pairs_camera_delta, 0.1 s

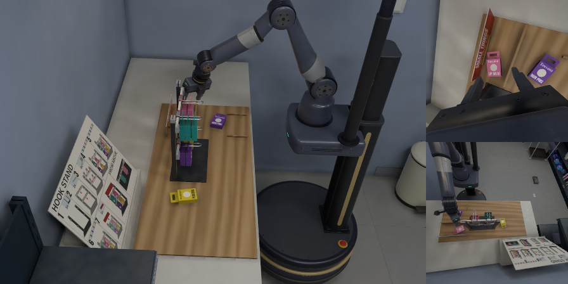R -95 -184 1933, -31 60 74, 82 -21 52, 66. Base. Camera 1277, 3 -76 -65

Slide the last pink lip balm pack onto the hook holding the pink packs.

position x=-32 y=+35 z=+39 rotation rx=-6.7 ry=+10.7 rz=-2.9 | base forward=+0 left=+0 turn_left=+0.0
